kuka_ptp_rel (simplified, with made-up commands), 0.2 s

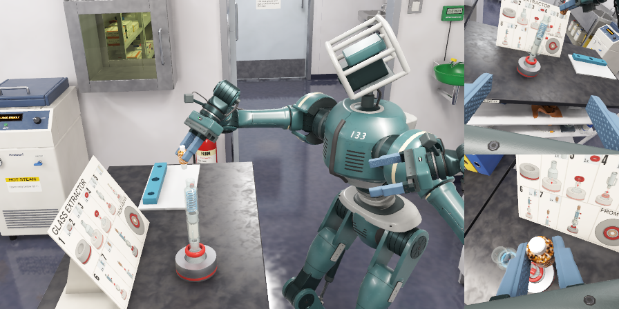R joints 92 25 -56 90 -129 97 48, 604 -117 342, 72 4 -69, 6 -100 0, 26. L joints 9 58 56 135 -62 87 7, 300 288 358, 63 -70 -33, -71 -69 12, 110. Torso joints 368. Base. Camera 1079 943 887, -46 -78 -43, -85 52 -3

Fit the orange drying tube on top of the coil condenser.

R: PTP_REL {A1 2.53, A2 -5.69, A3 -1.32, A4 -5.85, A5 -1.07, A6 -0.24, A7 0.46}
R: GRIP(0.0)
L: PTP_REL {A1 0.01, A2 0.04, A3 -0.05, A4 0.01, A5 -0.02, A6 -0.05, A7 0.02}
